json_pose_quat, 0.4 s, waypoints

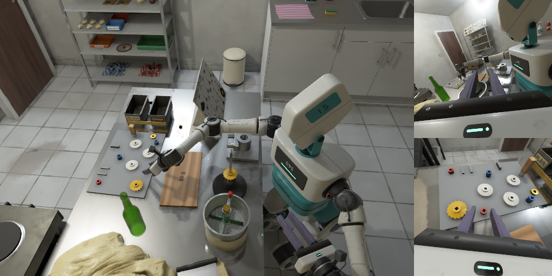R 679 -404 65, 38 -58 -72, -83 -55 0, 43. L 361 230 328, -5 -100 -7, -98 6 -18, 32. Base. Camera 781 549 1210, -29 -63 -72, -90 44 -3
{"right": {"position": [0.679, -0.404, 0.065], "rotation": [0.175, 0.817, -0.440, 0.330], "gripper": 0.043}, "left": {"position": [0.361, 0.230, 0.328], "rotation": [0.451, 0.454, -0.573, 0.511], "gripper": 0.032}, "base": [0.000, 0.000, 0.000]}

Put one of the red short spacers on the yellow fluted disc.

{"right": {"position": [0.688, -0.425, 0.030], "rotation": [0.177, 0.815, -0.443, 0.329]}, "left": {"rotation": [0.451, 0.455, -0.573, 0.512]}}
